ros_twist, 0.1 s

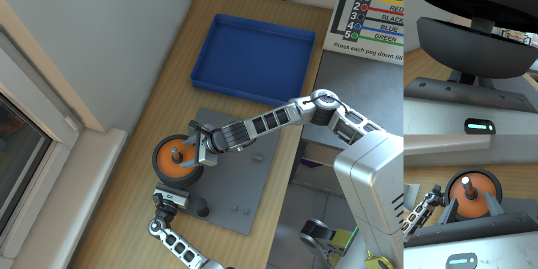R 604 31 226, 61 37 -70, 52 -85 0, 61. L 632 45 81, 29 -96 1, -96 -29 0, 32. Base. Camera 242 287 1246, 32 -30 -90, -81 -58 -9

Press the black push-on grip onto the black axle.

right_twist: {linear: {x: -0.137, y: 0.027, z: 0.032}, angular: {x: 0.00, y: -0.01, z: -0.17}}
right_gripper: {position: 0.061}
left_twist: {linear: {x: 0.000, y: 0.000, z: 0.000}, angular: {x: 0.00, y: 0.00, z: 0.00}}
left_gripper: {position: 0.000}
cmd_vel: {linear: {x: 0.000, y: 0.000}, angular: {z: 0.00}}
